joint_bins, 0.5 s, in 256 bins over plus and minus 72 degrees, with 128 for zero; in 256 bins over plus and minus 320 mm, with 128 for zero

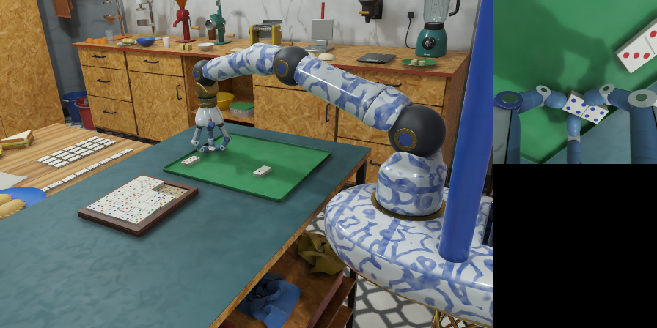R joints 10 66 3 40 -3 74 -20, 695 -104 10, 0 0 -100, 98 20 0, 27, tips 0 -20 131, 20 9 132, -20 10 133. Torso joints 512. Base. Camera -110 892 546, 51 -75 -42, -84 -54 -5

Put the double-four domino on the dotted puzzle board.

128 127 128 130 128 128 128 22 128 128 128 128 128 128 128 128 128 128 128 128 128
